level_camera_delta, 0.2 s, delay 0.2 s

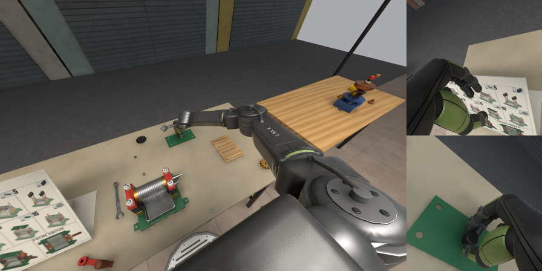R -140 595 558, 1 100 1, -47 0 88, 17, tips 15 30 124, 24 61 126, 6 62 125, -10 40 63, -21 39 57. L -476 265 108, 0 100 0, 89 0 -46, 30, tips 15 -24 125, 24 -70 126, 6 -69 125, -10 -40 66, -21 -39 60. Base. Head -28 47. Camera 1423, 0 73 68, 100 0 0

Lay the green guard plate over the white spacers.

R500473501500500500485t502516495i498490497m499493497r500500495l501501497 L500500500500500500501t500501500i500499500m500499500r500500500l501500499 B500500500
